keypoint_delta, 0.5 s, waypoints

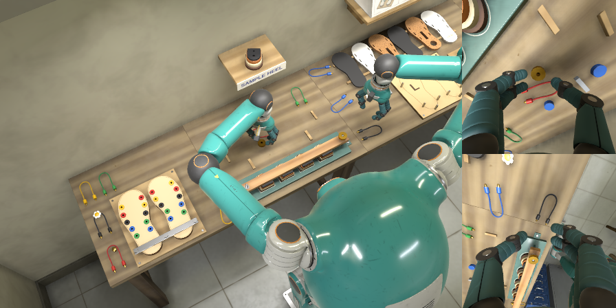R 400 1331 858, 1 100 0, 73 0 -68, 38, tips 0 -28 146, 12 27 147, -12 27 147. L 29 1425 814, 0 100 0, -95 0 30, 37, tips 0 28 145, 12 -26 146, -12 -26 146. Base. Camera 1475, -5 88 47, 100 6 0

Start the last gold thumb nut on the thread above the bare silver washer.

R500500500496500502503500497t500500500i500500500m500501500 L499530500506501500497500502t500498500i500502500m500502500 B500500500
